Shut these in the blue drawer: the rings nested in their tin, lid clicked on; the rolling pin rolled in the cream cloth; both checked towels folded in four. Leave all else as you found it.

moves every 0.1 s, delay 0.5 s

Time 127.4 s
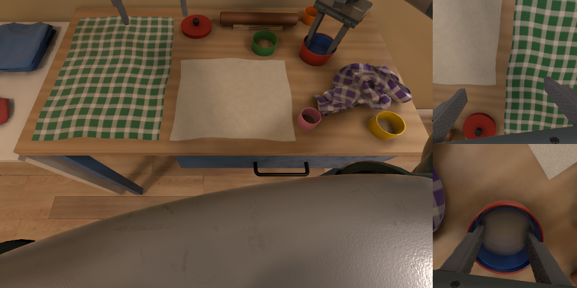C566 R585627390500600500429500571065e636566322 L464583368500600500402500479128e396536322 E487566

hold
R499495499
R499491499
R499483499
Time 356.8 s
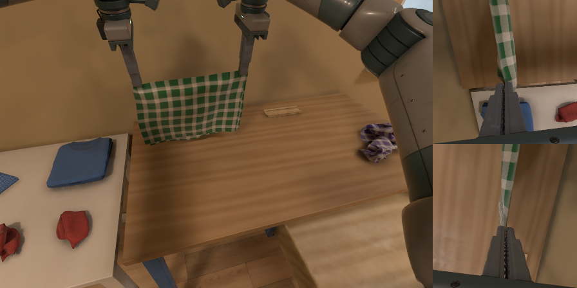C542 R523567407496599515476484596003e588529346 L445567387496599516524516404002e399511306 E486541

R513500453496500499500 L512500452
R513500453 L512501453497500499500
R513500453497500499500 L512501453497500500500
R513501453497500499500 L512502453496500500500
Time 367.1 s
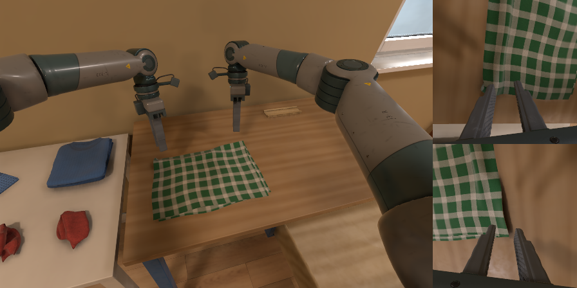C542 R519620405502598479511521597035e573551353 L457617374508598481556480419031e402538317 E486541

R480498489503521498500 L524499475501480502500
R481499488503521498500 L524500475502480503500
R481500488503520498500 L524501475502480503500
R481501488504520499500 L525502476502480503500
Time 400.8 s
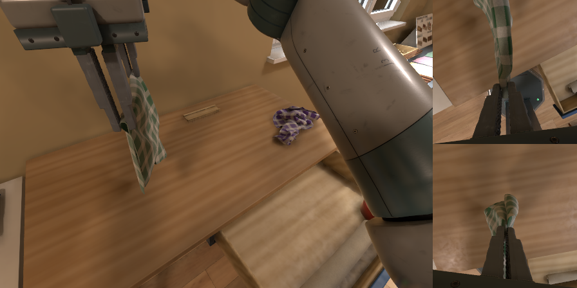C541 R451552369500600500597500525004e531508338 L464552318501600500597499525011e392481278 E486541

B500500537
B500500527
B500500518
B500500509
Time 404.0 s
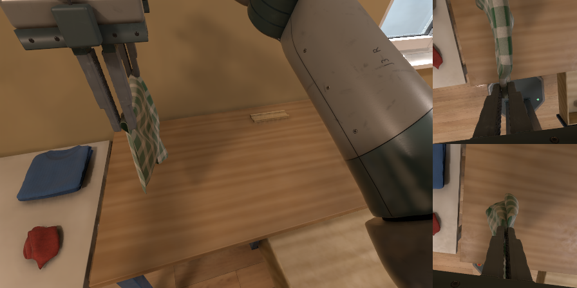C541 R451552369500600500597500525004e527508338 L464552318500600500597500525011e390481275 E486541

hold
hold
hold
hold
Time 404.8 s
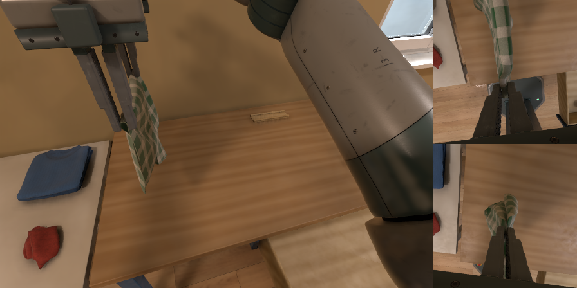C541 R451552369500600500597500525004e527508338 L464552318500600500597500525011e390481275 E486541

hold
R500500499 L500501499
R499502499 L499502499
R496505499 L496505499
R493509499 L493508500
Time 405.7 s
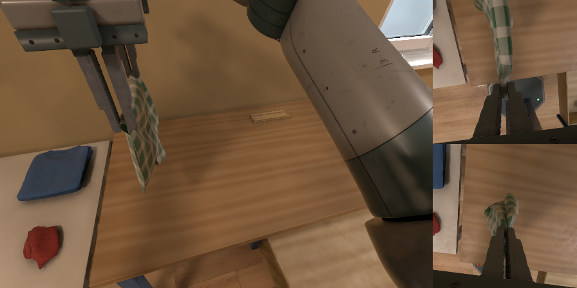C541 R451553370500600500597500525004e527508338 L463553318500600500597500525011e389482275 E486541

R496533505 L496533505
R504536506 L504536507
R511536508 L512536508
R517535508 L517536509e513510523
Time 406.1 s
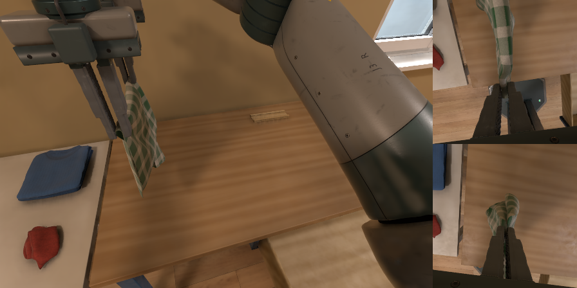C541 R447558370500600500597500525004e523511339 L459558318501600500597499525011e386485276 E486541

R520534509 L520534508
R522534508 L522533508
R524533508 L523533508
R525532508 L525532509
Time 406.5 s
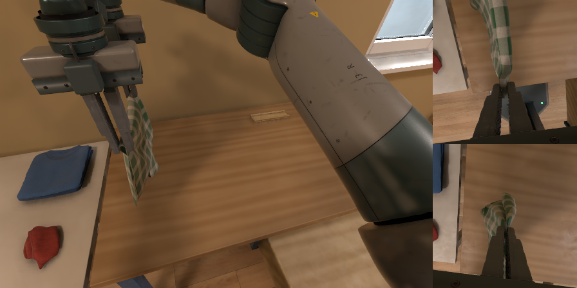C541 R446568372501600500597499525004e524516341 L458568320501600500597500525011e385488279 E486541

R526531509 L527531509
R527530509 L528530508
R528529508500499500500 L528530508
R528529507 L528530508
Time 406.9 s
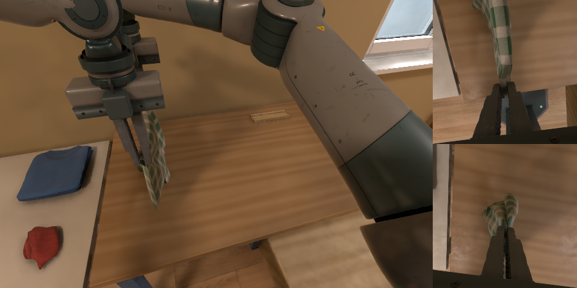C541 R452580375500600500597500525004e530522345 L464579323500600500597500525011e389491286 E486541

R528529508 L528529508
R528529508 L528529508
R529529508 L528529508501499500500
R528529508 L528529508
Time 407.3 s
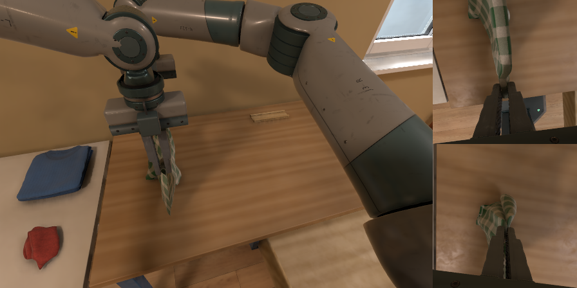C541 R460590378500600500597500525004e539527349 L472590326500600499597500525011e397495294 E486541

R529529508 L529529508
R528529508 L529528508e530518520
R528528508 L529528508e531519519
R529528507 L528528508e530520518
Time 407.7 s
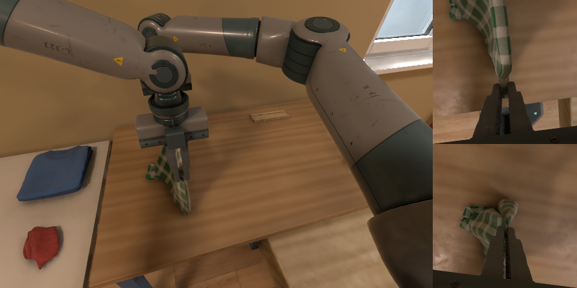C541 R470601381500600500597500526004e550534352 L482601329500600499597500525011e408500304 E486541

R528528508 L528529508e530522517
R528528507 L528528508e530523516
R528528508 L528528508e530523515
R528528508 L528528508e530524514
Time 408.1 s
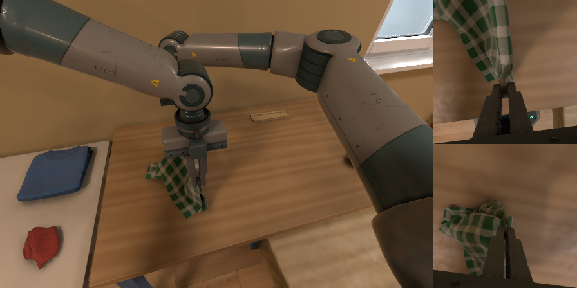C541 R478609384500600500597500526004e556538353 L490609332500600500597500526011e416504309 E486541

R528527507 L528527508e529524513
R526525507 L526526507e527525512
R523522506 L523522506e524522510
R520519505 L520519505e520520508
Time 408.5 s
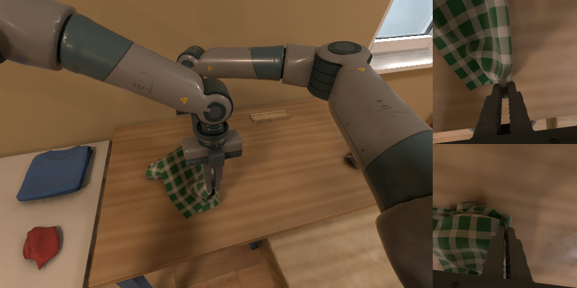C541 R488620387500600500597500526004e566544354 L501620335500600500597500526011e429512315 E486541

R516516504 L516515504e517516506
R513512503 L513513503e513515505
R509508502 L509509502e509510503
R506505500 L506505501
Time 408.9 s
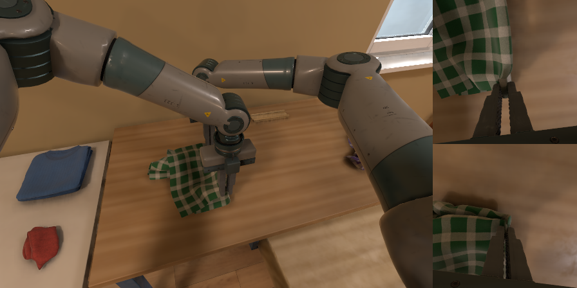C541 R497629390500600500597500526004e573549353 L509629338500600500597500526011e438519319 E486541

L503502500
hold
R500500499
hold
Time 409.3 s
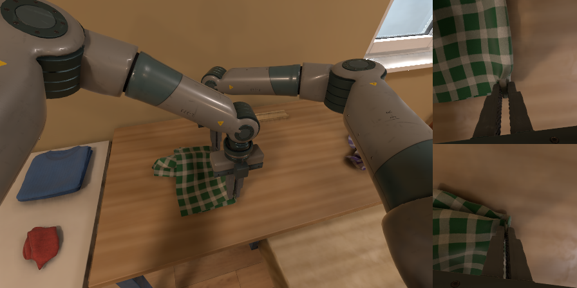C541 R501633391500600500597500526004e576551353 L514633339500600500597500526011e442523320 E486541

hold
hold
hold
R499498499
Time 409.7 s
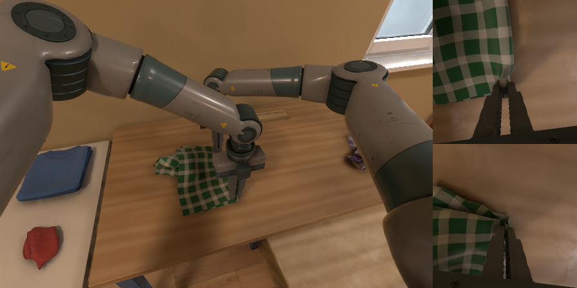C541 R502634391500600500597500526004e577552353 L515634340500600500597500526011e444524321 E486541

R497498499 L498499499
L497499499
hold
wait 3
R501499499500500500506 L501499499500500500509
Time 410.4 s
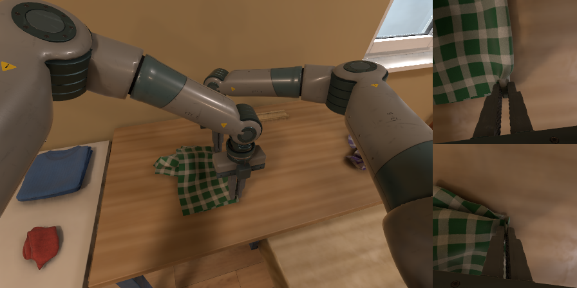C541 R502634391500600500597500526004e577552353 L515634340500600500597500526011e444524321 E486541

R503499500500500500516 L503499500500500500510
R505499500 L504499500
R505499500500500500510 L504499500500500500511
R505499500 L504499500
R505499500 L504499500
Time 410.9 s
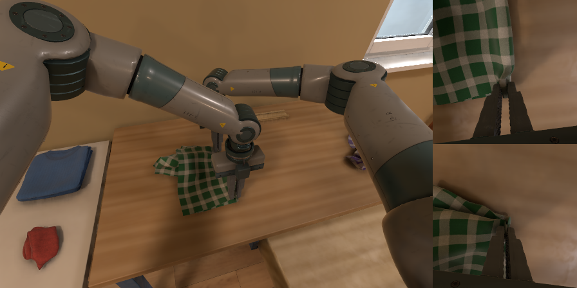C541 R502634391500600500597500526004e577552353 L515634340500600500597500526011e443524321 E486541

R504499500
hold
hold
hold
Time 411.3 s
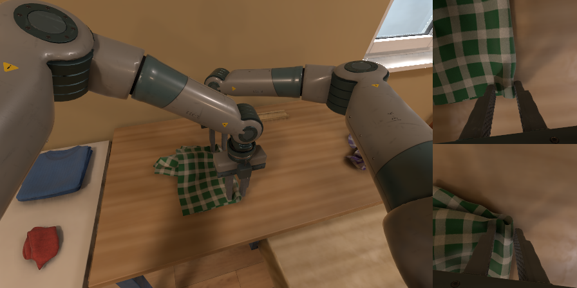C541 R503634392500600500597500526030e578552353 L516634340500600500597500526032e445524321 E486541

hold
R500498499 L500497499
R500497499 L501495499
R501494499 L503490500500502500500
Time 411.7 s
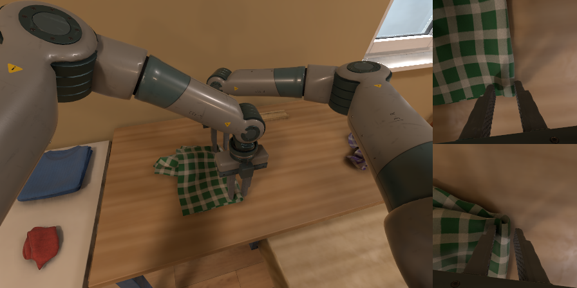C541 R505634392500600500597500526030e579552352 L517634340500600500597500526032e445524321 E486541

R502492499 L505485500500503500500
R504490500 L504478500500505500500
R505488500 L500471499500506500500
R506485500 L492466497500507499500
R506482500 L483464495500508500500
R506478500 L475464493500509500500
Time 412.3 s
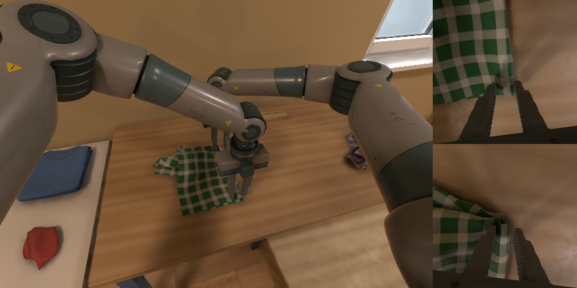C541 R505634392500600500597500526030e579552352 L518633340500600500597500525032e446524320 E486541

R505475499 L469466492500509500500
R504473497 L464471490500510500500
R501473494 L460477489500510500500
R498473490500502500500e501485498 L456484488500510500500
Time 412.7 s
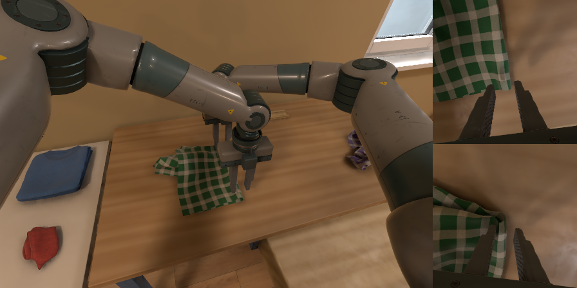C541 R506631392500600500597500526030e580550352 L518625340500600500598500520032e444520319 E486541

R495476486500504500500e500485498 L454489488500509500500
R493482481500506500500 L453492487500509500500
R490487477500508500500 L453494487499509501500
R489493475500509500500 L453494487499510501500
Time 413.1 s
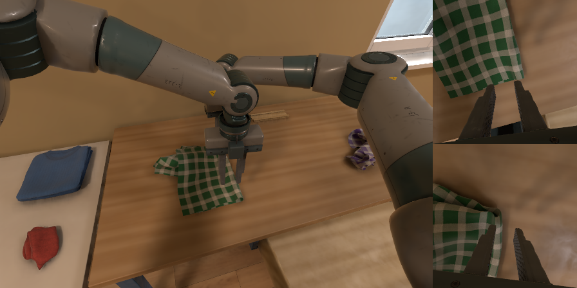C541 R509622392500600500597500526030e583546351 L507613338500600500600500508032e430512315 E486541

R488496474500509500500 L454495487499510501500e457499485
R488498473500509500500 L453495487500510500500e456499482
R488499473499509500500 L453496487500510500500e456500481
R488500473499509500500 L453497488500509500500
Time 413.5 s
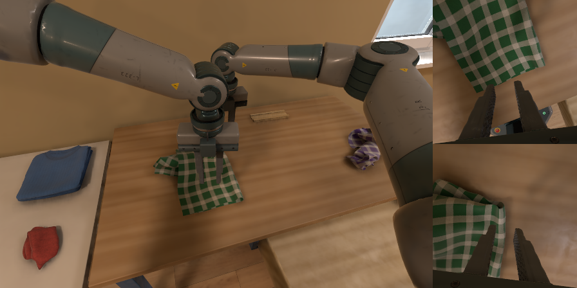C541 R508616389500600500598500522030e584542350 L495610335501600501600499499032e419510313 E486541

R488500473499509500500 L453498488500509501500
R488501473500509500500 L453499488500509501500
R488501473500509500500 L453500488500510501500
R488502473500509500500 L453501488500510500500
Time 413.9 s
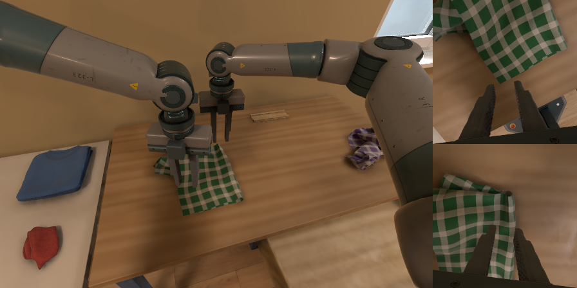C541 R504614380500600501599500511030e583540350 L478608331500600500599500486032e401509306 E486541

R488502473500509500500 L453502488499510500500e459510474
R488502473500509500500 L453503488499509500500e461509472
R489502473500509500500 L453504488500509501500
R489503473499509500500 L455504489500509501500
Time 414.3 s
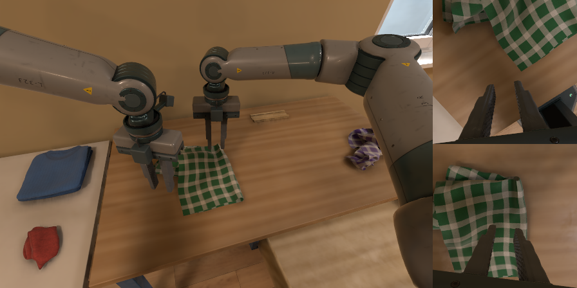C541 R500615373500600500600500502030e582539350 L465608328500600500597500477032e390510301 E486541

R490503473499509500500 L456505489500509501500
R490503473499509500500 L460505491500509500500
R490503473500509500500 L464504491500508500500
R489504474500509500500 L470503492500506500500
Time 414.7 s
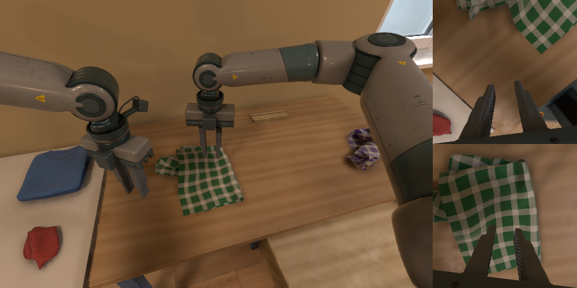C541 R496616363500600501600500491030e579538351 L448609324501600500594499465032e373513289 E486541

R489504474500509500500 L476502494500505501500
R489505474500509500500 L484501496
R489505474500509500500e485499502 L490501497500502501500
R490507474499509500500e485500502 L495500498
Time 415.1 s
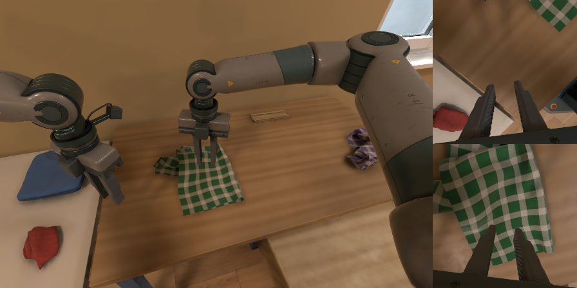C541 R493617356500600500598500482030e577538352 L435610322500600500590500457032e365516282 E486541

R490508475499509500500e484501502 L498500498500501500500
R489509476500508500500 L500499499
R489510478500508500500
R489510480500508501500
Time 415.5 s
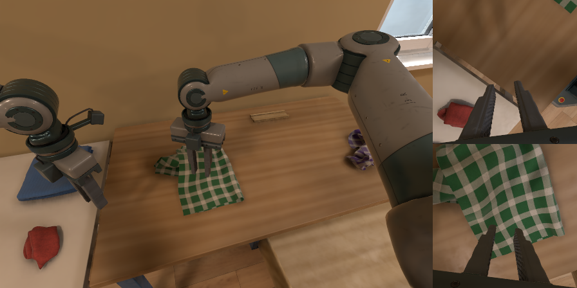C541 R489618348500600501596500472030e573538352 L427612320500600500587500451032e358519276 E486541

R490510482500507501500
R492509484500506501500
R493507486500505500500
R495506489500504500500
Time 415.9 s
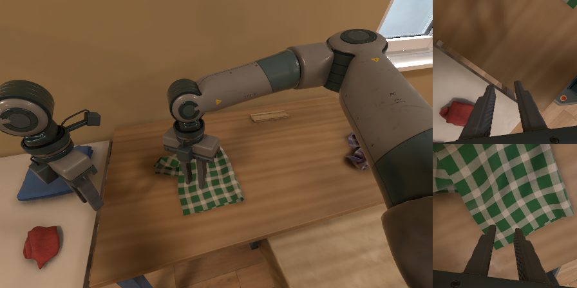C541 R485621339500600500592500461030e566538353 L425612320500600500587500450032e357520275 E486541

R496505491500504500500
R497503493
R499502495
hold
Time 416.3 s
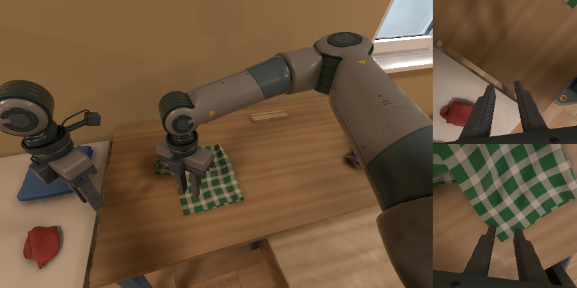C541 R482624334500600500589500455030e563539354 L425612320500600500587500450032e357520275 E486541

hold
hold
hold
hold
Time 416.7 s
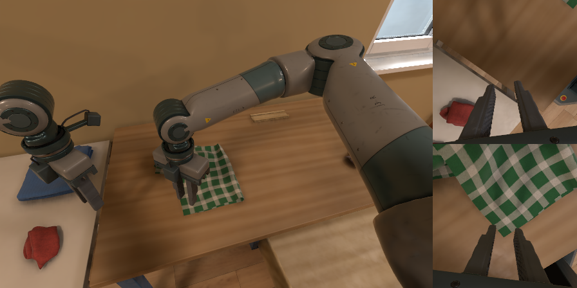C541 R480627331500600500587500451030e559540354 L425612320500600500587500450032e357520275 E486541

R502499500
L502499499
hold
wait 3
R501505499
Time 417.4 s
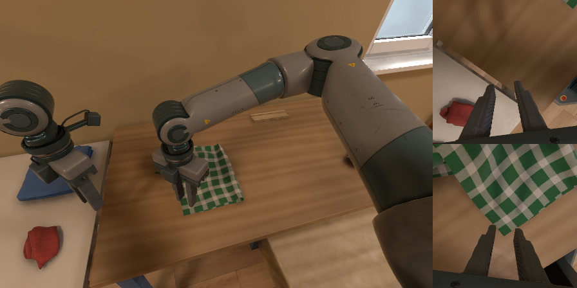C541 R480627331500600500587500450030e560541354 L425612320500600500587500450032e357520275 E486541

R502510500
R502516500
R501519500
R501519500
R501517500
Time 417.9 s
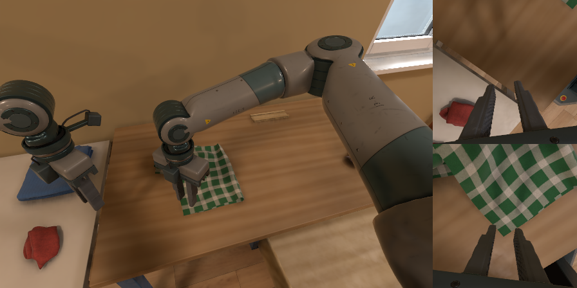C541 R480627331500600500587500450030e560541354 L425612320500600500587500450032e357520275 E486541

R501514499
R501511499
R501509499
R501507500
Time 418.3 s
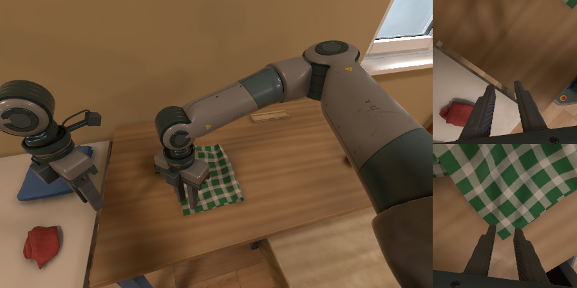C541 R480631331500600500587500450030e559544354 L425612320500600500587500450032e357520275 E486541

hold
hold
hold
hold
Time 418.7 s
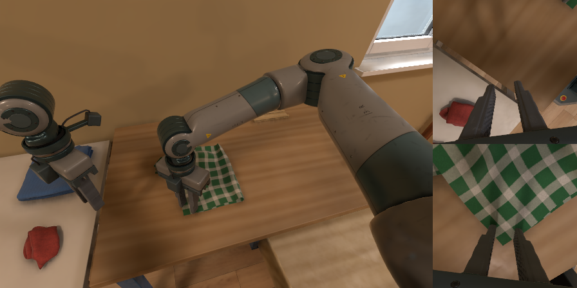C541 R480637331500600500587500450030e559548355 L425612320500600500587500450032e357520275 E486541

R501502499500500500495
hold
hold
hold
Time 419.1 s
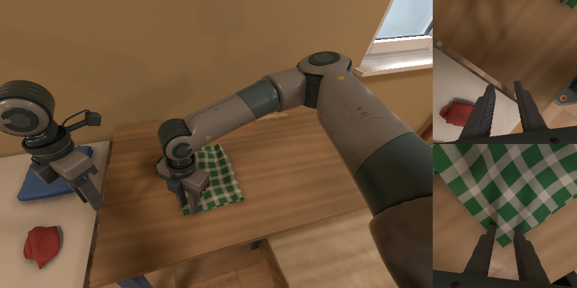C541 R480638332500600500587500450030e559548355 L425612320500600500587500450032e357520275 E486541

R500502499500500501496
hold
hold
hold
R500502500500500501496
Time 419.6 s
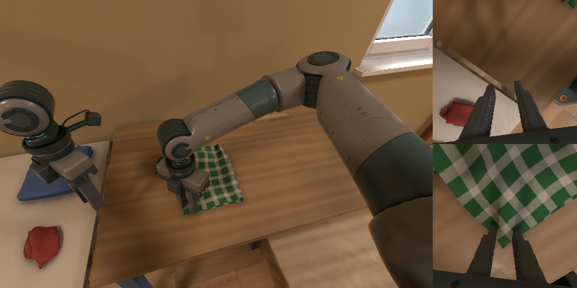C541 R480638332501600500587499450026e558548355 L425612320500600500587500450032e357520275 E486541

hold
hold
hold
R501502499500500501496
hold
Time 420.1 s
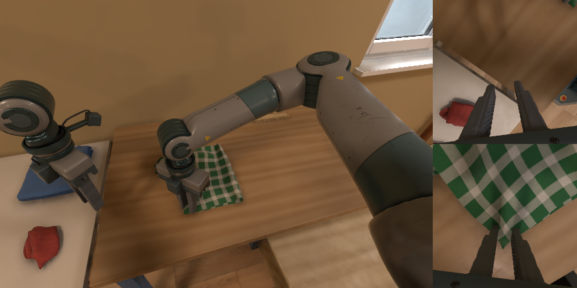C541 R480638332501600500587500450018e558548355 L425612320500600500587500450032e357520275 E486541

hold
hold
R501502499500500500496
hold
hold
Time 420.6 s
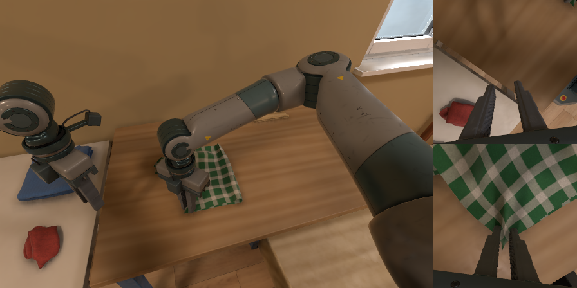C541 R480638332500600500587500450015e559548355 L425612320500600500587500450032e357520275 E486541

hold
R500502500499501501497
hold
hold
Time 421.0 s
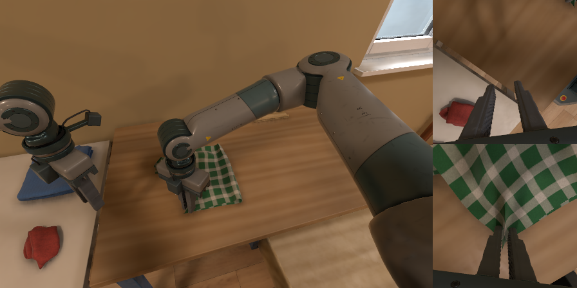C541 R480638332501600501587500450011e558548355 L425612320500600500587500450032e357520275 E486541

R500502499500500501500
R501502499500500501497
hold
hold
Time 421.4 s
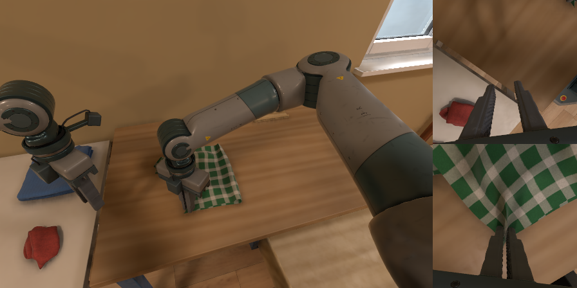C541 R480638332501600500587500450006e558548355 L425612320500600500587500450032e357520275 E486541

hold
hold
R501502499500500500490
hold
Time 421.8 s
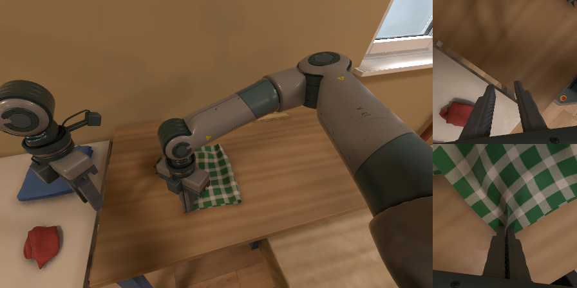C541 R480638332500600500587500450002e559548355 L425612320500600500587500450032e357520275 E486541

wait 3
R501499500e501498500
R502495500e503495500
R504487500e505490499
R506480500
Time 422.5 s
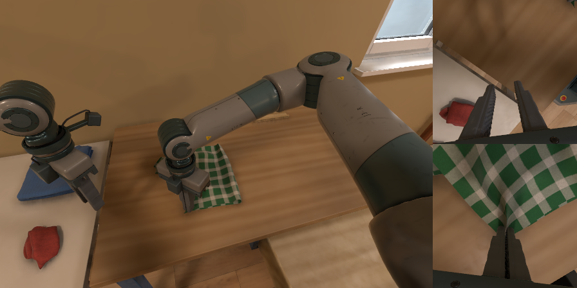C541 R480638332500600500587500450002e559548355 L425612320500600500587500450032e357520275 E486541

R508475501
R510473501
R512474502
R513475503
R514476503
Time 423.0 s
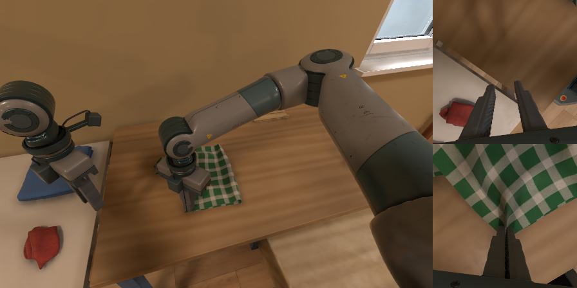C541 R481636332500600500586500450002e559547355 L425612320500600500587500450032e358520275 E486541

R514477503
R513481502
R510486501
R507491501
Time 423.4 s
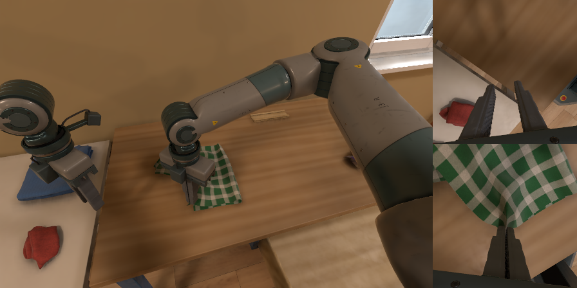C541 R484627332500600500587500450002e563541354 L425612320500600500587500450032e357520275 E486541

hold
hold
hold
hold
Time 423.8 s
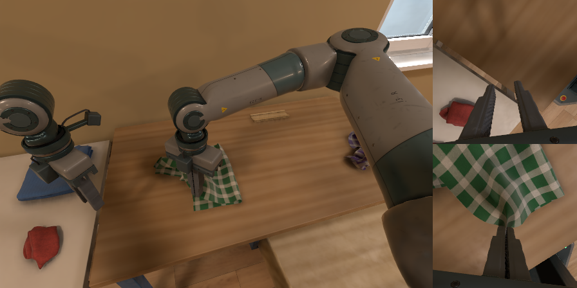C541 R488620333500600500587500450002e569537353 L425612320500600500587500450032e357520275 E486541

hold
R501499499500499500500
R502498500500498500500
R505496501500496500500
R508494503500495500500
R511492504500493500500
R513490505500491500500
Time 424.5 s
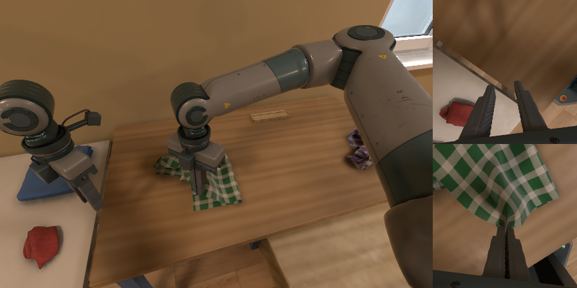C541 R489619334500600500587500450002e570536352 L425612320500600500587500450032e357520275 E486541

R515488506500488500500
R517486507500487500500
R519486508500486500500e522494495 L503499500
R520486508500486500500e522494494 L505500500
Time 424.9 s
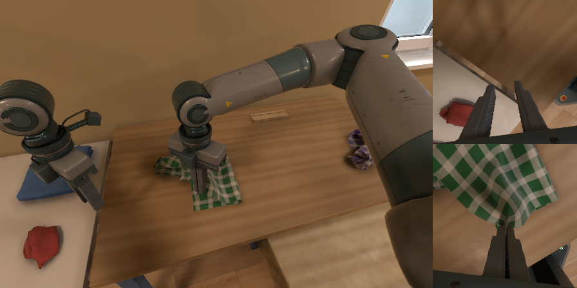C541 R490618334500600500588500453002e572536352 L425612320500600500587500450032e357520275 E486541

R520487508500485500500 L510500501e509496510
R521488509500485500500 L513501502
R521489510500485500500 L519501504
R521490510500486500500 L524503505
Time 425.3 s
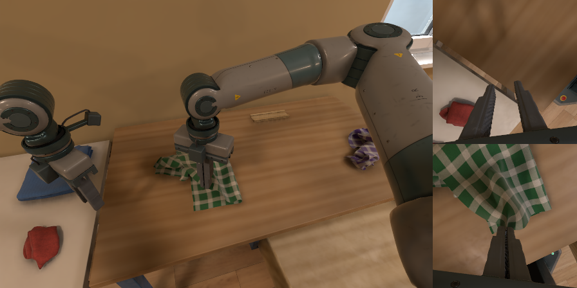C541 R495615336500600500593500464002e577535351 L425612320500600500587500450032e357520275 E486541

R522491510501486500500 L528503506
R522493510501486500500 L531504506
R522494510500485500500 L532504506
R522495511500485500500 L533504506e527498527
